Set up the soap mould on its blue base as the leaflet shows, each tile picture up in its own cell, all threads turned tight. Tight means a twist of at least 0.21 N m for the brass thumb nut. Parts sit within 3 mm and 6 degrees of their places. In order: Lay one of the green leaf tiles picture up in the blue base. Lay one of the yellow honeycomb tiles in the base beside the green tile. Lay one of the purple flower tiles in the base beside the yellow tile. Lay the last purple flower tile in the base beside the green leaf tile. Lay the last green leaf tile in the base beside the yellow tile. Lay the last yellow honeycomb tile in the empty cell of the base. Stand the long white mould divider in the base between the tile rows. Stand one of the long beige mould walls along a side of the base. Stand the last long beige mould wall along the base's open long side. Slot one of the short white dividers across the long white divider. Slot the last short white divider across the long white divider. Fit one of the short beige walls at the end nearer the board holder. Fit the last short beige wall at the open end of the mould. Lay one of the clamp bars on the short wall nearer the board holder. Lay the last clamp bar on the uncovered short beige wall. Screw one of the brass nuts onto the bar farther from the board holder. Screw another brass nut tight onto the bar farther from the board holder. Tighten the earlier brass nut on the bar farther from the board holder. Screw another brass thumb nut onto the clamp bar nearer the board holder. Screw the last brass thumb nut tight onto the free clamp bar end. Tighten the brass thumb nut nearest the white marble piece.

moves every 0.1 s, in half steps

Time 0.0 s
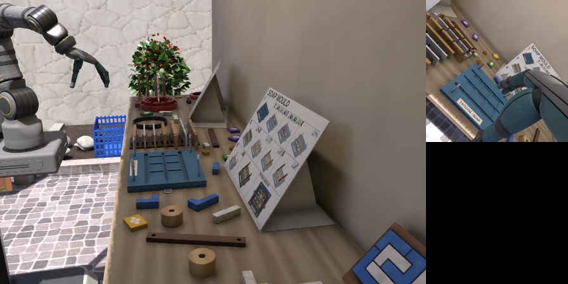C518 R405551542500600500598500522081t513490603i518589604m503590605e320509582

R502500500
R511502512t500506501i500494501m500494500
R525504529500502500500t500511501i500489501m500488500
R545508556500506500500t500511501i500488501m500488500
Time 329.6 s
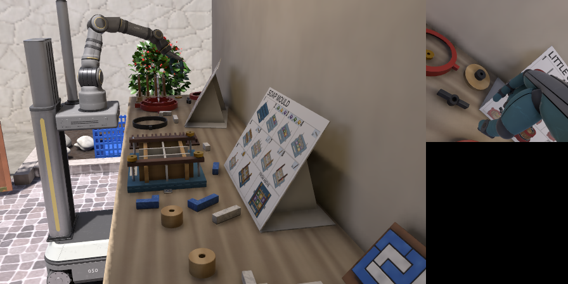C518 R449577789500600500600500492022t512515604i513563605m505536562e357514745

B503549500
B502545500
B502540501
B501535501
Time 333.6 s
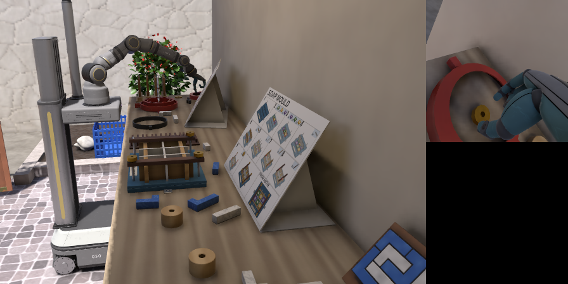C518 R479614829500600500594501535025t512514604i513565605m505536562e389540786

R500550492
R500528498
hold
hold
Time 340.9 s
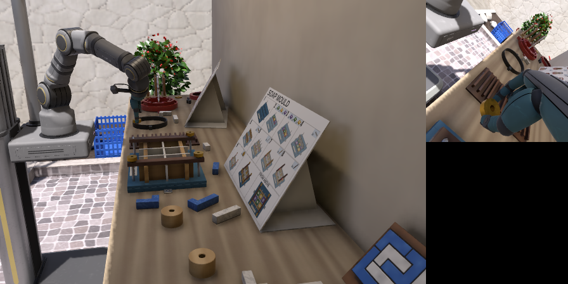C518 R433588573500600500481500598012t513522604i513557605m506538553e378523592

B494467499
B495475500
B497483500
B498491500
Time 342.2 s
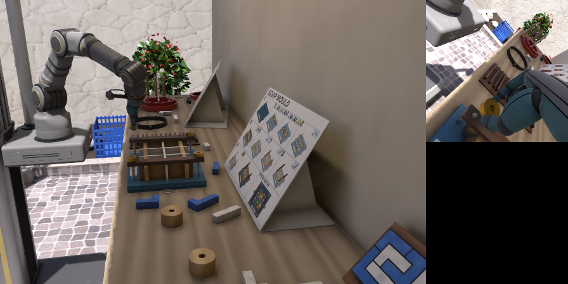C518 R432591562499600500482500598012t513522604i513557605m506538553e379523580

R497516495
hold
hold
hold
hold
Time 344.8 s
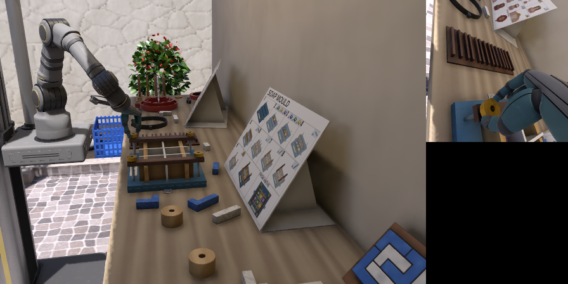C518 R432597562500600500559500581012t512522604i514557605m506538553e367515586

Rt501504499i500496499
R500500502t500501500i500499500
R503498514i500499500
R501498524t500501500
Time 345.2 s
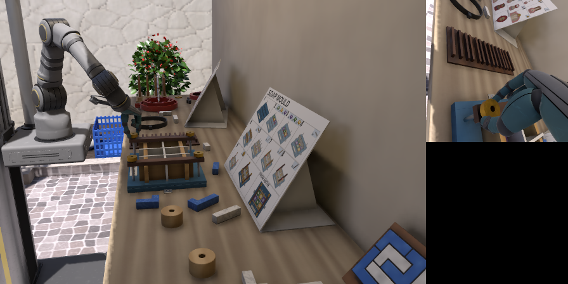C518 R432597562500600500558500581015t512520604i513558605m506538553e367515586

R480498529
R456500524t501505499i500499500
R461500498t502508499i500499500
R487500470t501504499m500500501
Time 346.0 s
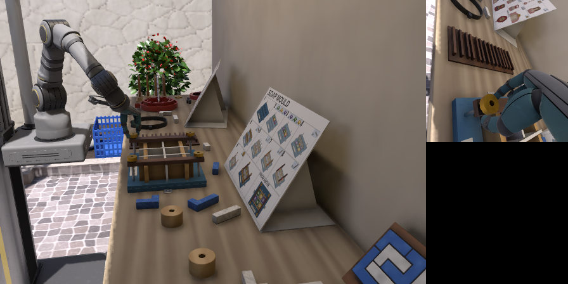C518 R433596558500600500558500582016t513521604i514563606m506537558e369517583

R539502512i499492499
R511500543t500499501i499498500m500500502
R473498553i499500500m500500502
R445498549
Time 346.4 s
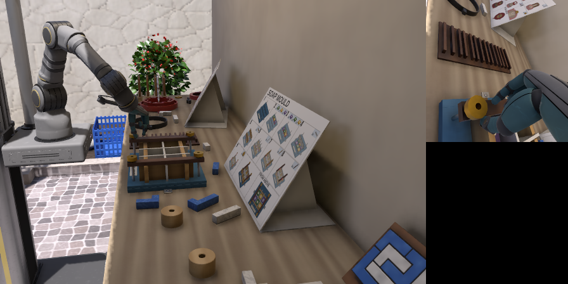C518 R437597562500600500558500581015t511520604i513557605m506537561e370516585

R431498531t502501500
R434500518t509505500
R459500489t510510499
R491500459t503504499
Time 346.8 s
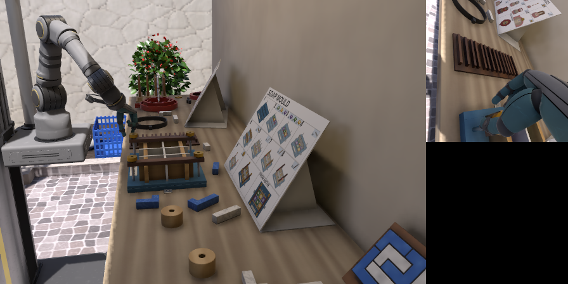C518 R426597566500600500558500581015t513520604i513558605m506537562e363513589

R529500447t500501500
R557500453
R572500466
R567502479i499491499
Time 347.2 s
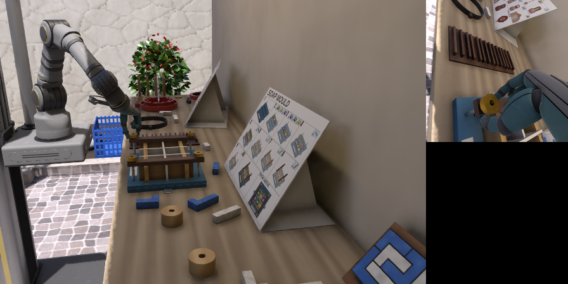C518 R433597558500600500558500582017t513521604i513564606m506537562e370517584

R540502514i500492499
R511500543i500498500
R473500553
R445500547i500501500
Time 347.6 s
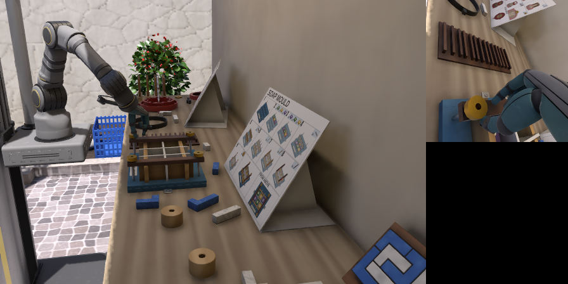C518 R437597562500600499558500581014t511520604i513557605m506537562e370516585

R431500531t502500500
R432498519t509504500
R459498490t511509500
R492500461t504504500
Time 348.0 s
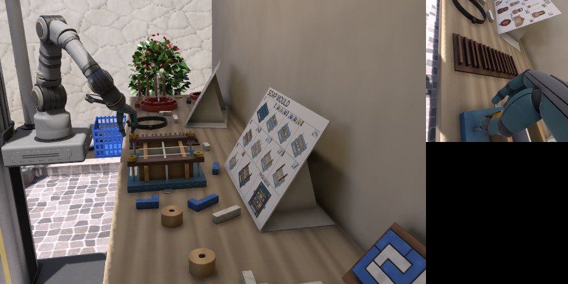C518 R426597566500600500558500581015t512520604i513558605m506537562e363513590

R529502447t501501500
R557502451
R572500464t499499500i499499500
R569502479i499491499
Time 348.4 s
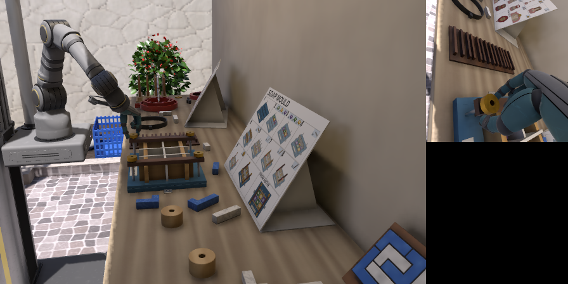C518 R433597558500600500558500582017t514521604i513564606m506537562e370517584

R540500514i500492499
R511500543t499500500i500498500
R473498553
R445500549i500501500
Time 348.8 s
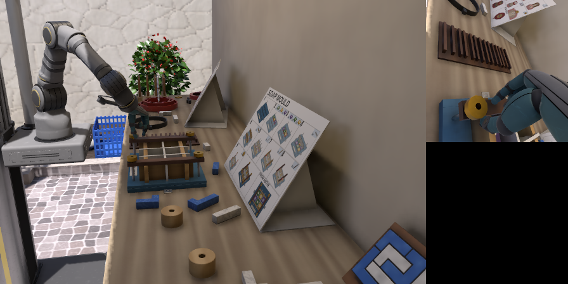C518 R437597562500600500558500581015t511520604i513557605m506537562e370517585

R431500533
R432500519t509505500
R459500489t511510500
R491500459t504504500
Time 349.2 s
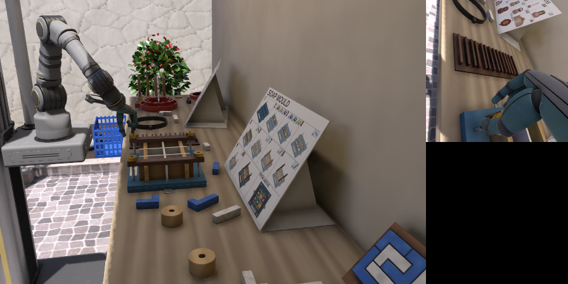C518 R426597566500600500558500581015t512520604i513558605m506537562e364513590

R531500446t501501500
R557500451t499499500
R572500466
R567502479i499491499
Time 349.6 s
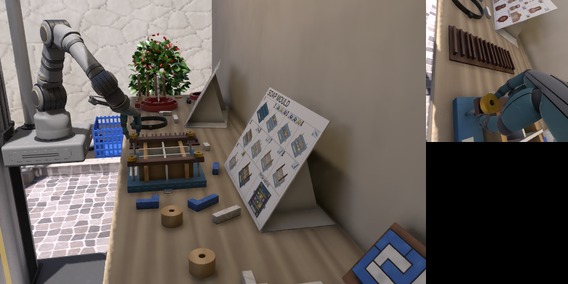C518 R433597558500600500558500582017t514521604i513564606m506537562e370517584

R540502514t499500500i499492499
R511500543i499498500
R473498553
R445498549i500501500
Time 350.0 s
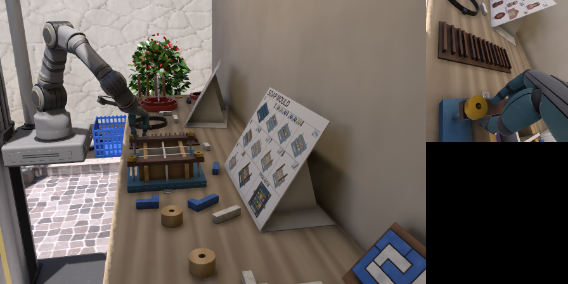C518 R437597562500600500558500581015t511520604i512558605m506537562e370517585

R431500533
R432500519
R459500490t511509500
R491500459t504504500
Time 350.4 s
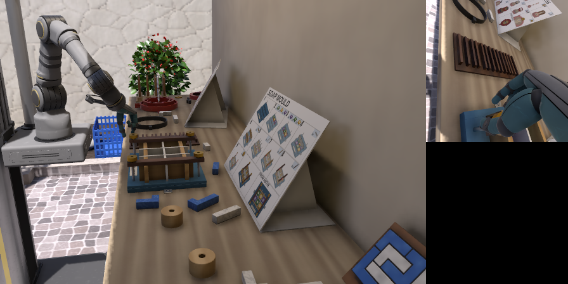C518 R426597566500600500558500581015t512520605i513558605m506537562e364513589

R529500447t501501500
R557500451t499500500
R572500466
R569502479i499491499
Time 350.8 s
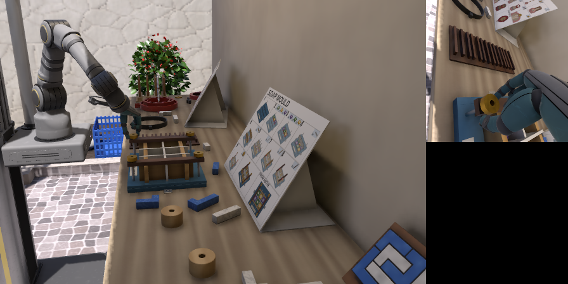C518 R433597558500600500558500582017t513521605i513564606m506537562e370517584

R540502514i500492499
R511500541i500498500
R473498553
R445498549i500501500
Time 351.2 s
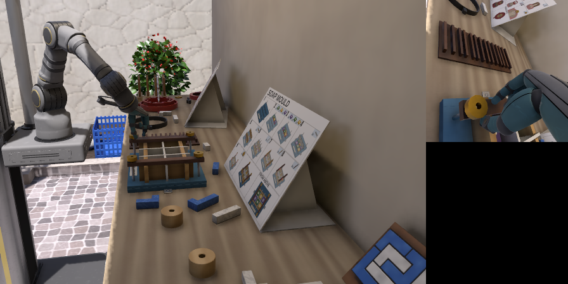C518 R437597562500600499558500581014t511520605i513558605m506537562e370517585

R431498533
R432500519t509505500
R459500490t510509499
R491500459t504504499
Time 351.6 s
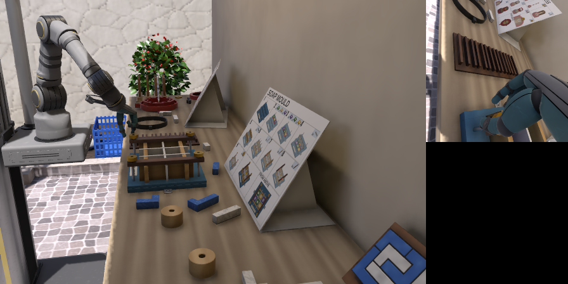C518 R426597566500600500558500581015t512520604i513558605m506537562e364513589

R529500447t501501500
R555500451
R563500470t499499501
R554502484i499491499
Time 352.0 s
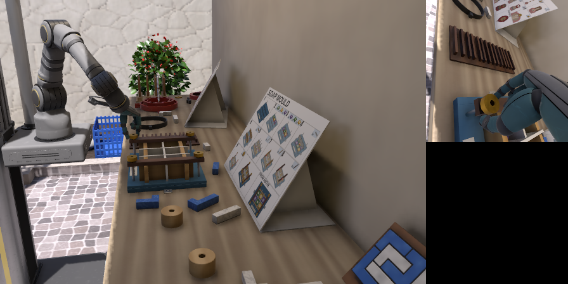C518 R433597558500600500558500582017t514521604i513565606m506537562e370517584

R531502501i499491499
Rt499500500i499497500
Ri499500500
Ri500501500
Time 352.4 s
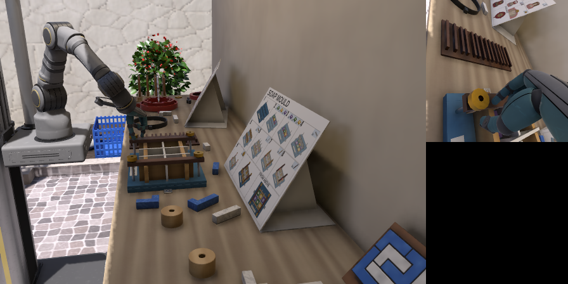C518 R437597558500600500558500581014t513521605i513558605m506537562e371518583

hold
R500498502
R505498515500502500500
R505500532
R481500543
R452500543
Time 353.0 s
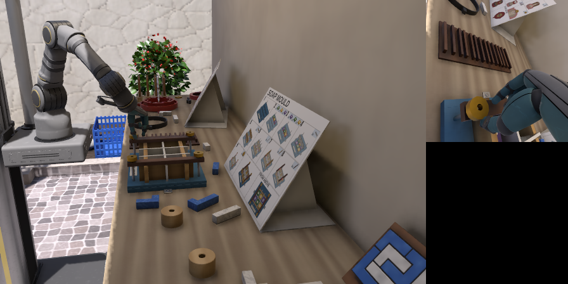C518 R437597562500600500559500581015t510519605i513558605m506537562e370516585

R433500531
R434500518t509506500
R461500488t510509499
R491500459t503504499
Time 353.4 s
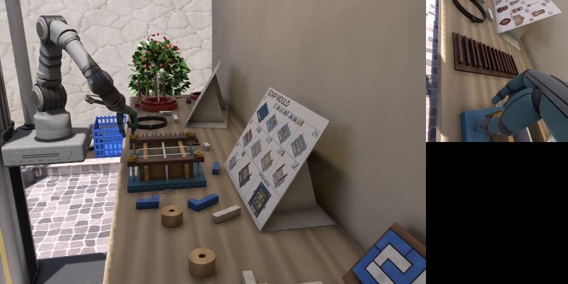C518 R426597566500600500559500581014t513520604i513558605m506537562e364513589

R529500447t500501500
R557500453t499499500
R572500466
R569502479i499491499
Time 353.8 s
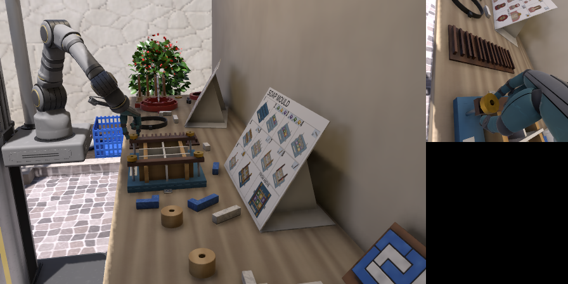C518 R433597558500600500558500581017t513521604i513564606m506537562e370517584

R540502514i500491499
R511500541i500498500
R473498553
R445498549i500501500
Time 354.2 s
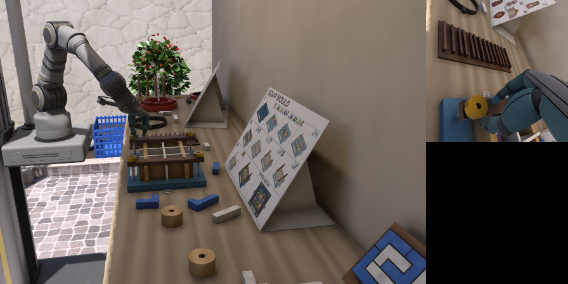C518 R437598562500600500559500581014t511520604i513557605m506537562e370517585

R431500533i500501500
R432500519
R459500489t509509500
R491500459t503504500
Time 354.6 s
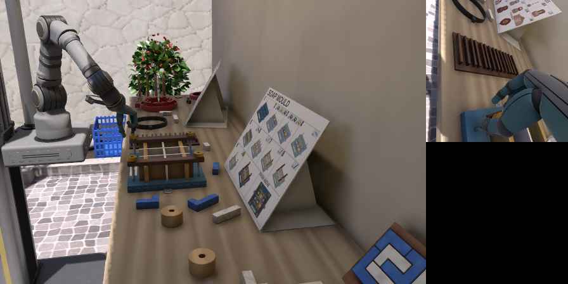C518 R426597566500600500559500581015t513520604i513558605m506537562e364513590

R529500447t500501500
R557500453
R572500466
R569502479i498491499
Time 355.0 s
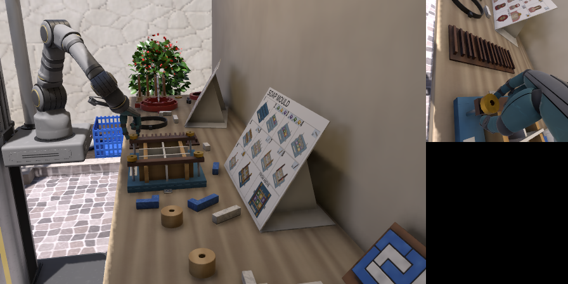C518 R433597558500600500558500581017t513521604i513565606m506537562e370517584

R542502513i499491499
R511500541i500498500
R473500553
R445500549
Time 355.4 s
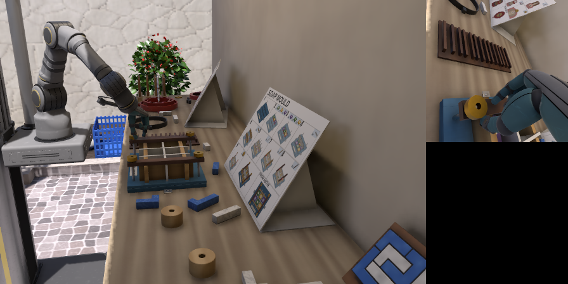C518 R437598562500600500559500581014t511520604i513557605m506537562e371517585

R435500530
R440500517
R461498508t511509501
Rt505505500
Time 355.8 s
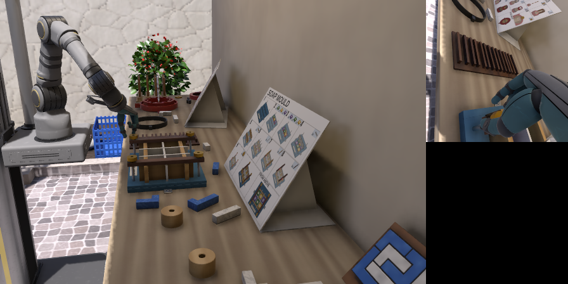C518 R427598566500600500559500581015t512520604i513558605m506537562e364513589

Rt502501500
Rt500499500
hold
Ri500501500
Rt500497501i500505501m499500504
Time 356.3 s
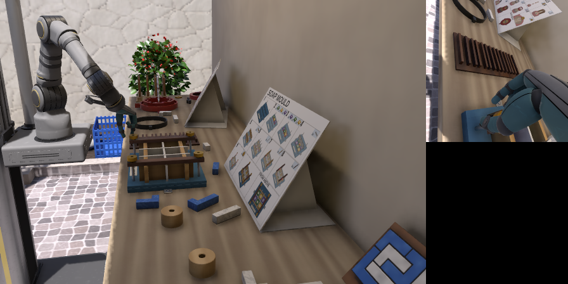C518 R426598566500600500559500581014t513520605i513558605m506537562e364513590

Rt500487502i501513502m499503518
Rt500480501i503522501m498521536
Rt500474498i504521499m499541538
Ri505518497m500550524
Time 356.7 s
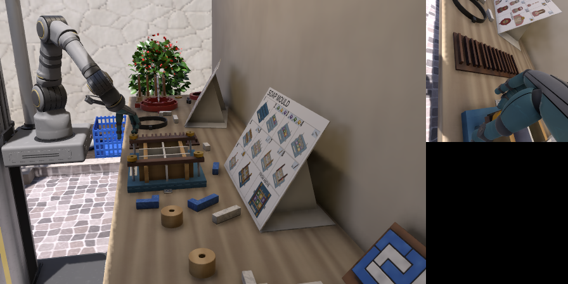C518 R426598566500600500559500581062t513498605i516581607m503563603e364513590

Rt500487497i505510497m502531508
Rm502517500
Rm501507499
Rt500499500
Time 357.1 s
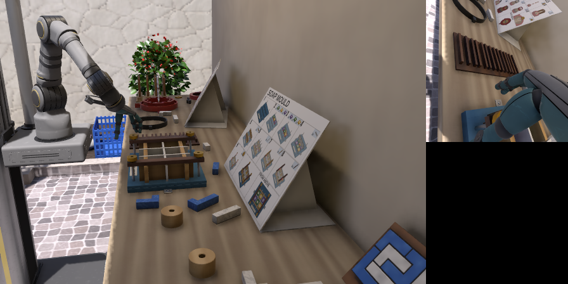C518 R426598566500600500559500581081t513489603i520586605m505589605e364513589

R505500497t500502501i500499500m500496500
R523500483t500508501i500494500m500489500
R539502471t500512501i500491499m500487500
R537502474t500512500i500493499m500488500
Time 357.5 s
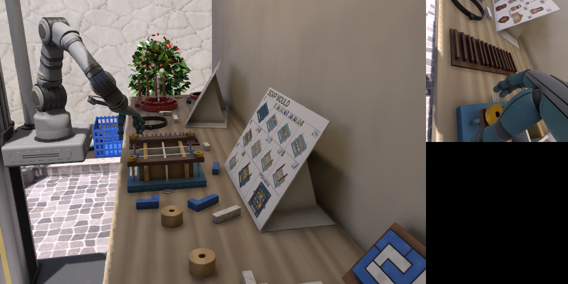C518 R430598563500600500559500581066t513499605i520577606m505578605e366514587

Rt500512500i500492499m500488500
Rt500512500i500489500m500488500
Rt500514500i500488500m500488500
Rt500512500i500488500m500488500
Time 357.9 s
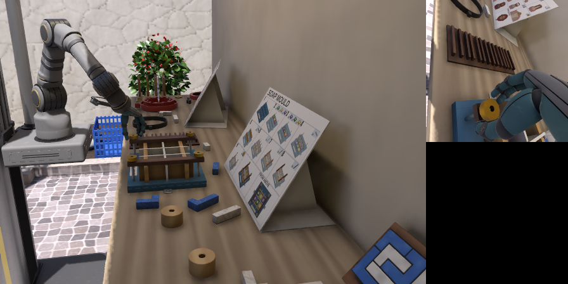C518 R432598562500600500559500581038t513513605i520565605m505564605e368515586

Rt500510500i500488500m500488500
Rt500510500i500488500m500490500
Rt500509500i500495500m500495500
Rt500503499i500497499m500497499
Rt502516495i499491497m500491496
Rt503528488i498485494m499485492
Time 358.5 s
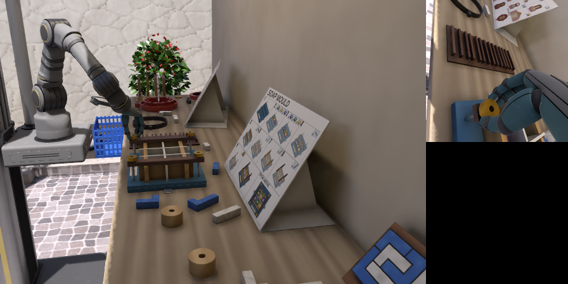C518 R432598562500600500559500581022t513521605i520556605m505555606e368515586

Rt504531486i498483494m499484492
Rt503529488i497482494m499484493
R500498500500504500500t502522492i498486496m500487495
R500498500500520500500
R500500500500540500500
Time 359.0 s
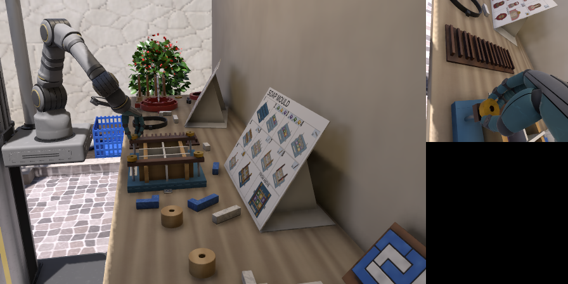C518 R432598562500600500561500579020t512522604i520556605m505554605e368515586

R500500500500556500500t503524491i498485495
R500498500500562500500t505528489i497484495m500485494
R502498498500562500500t508531487i497483494m499483493
R502498498500562500500t510532486m499482492
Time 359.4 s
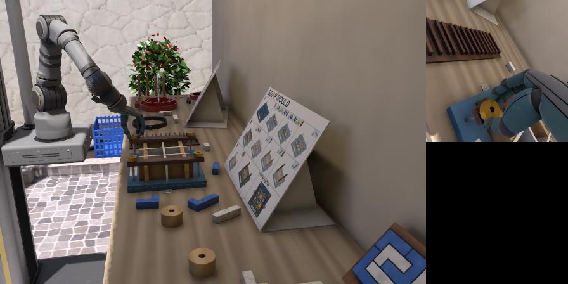C518 R432598562500600500584500554019t506523603i521554605m506555606e363512591

R502500498500562500500t512530487
R502498498498562500500t514529489i496486495m499483492
R500498498498550500500t516526490i496488495m497484492
R499498496498536500500t519524492i496490496m497486494
